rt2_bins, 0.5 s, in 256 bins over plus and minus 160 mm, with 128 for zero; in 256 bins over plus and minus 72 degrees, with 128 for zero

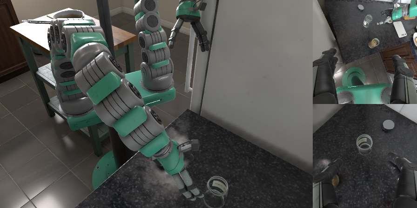R 732 3 1059, 22 53 -82, 92 -39 0, 106, tips 0 -62 146, 12 61 147, -12 61 147. L 377 184 1246, 59 -24 -77, 1 -95 30, 126, tips 0 75 145, 12 -74 147, -12 -74 147. Camera 1040 -253 1663, -68 32 -66, 43 91 0

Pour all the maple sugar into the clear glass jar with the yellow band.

1 128 128 128 128 128 128 40 128 128 128 128 128 128 128 128 128 128 128 128 128 128 128 0 128 128 128 128 128 128 128 128 128
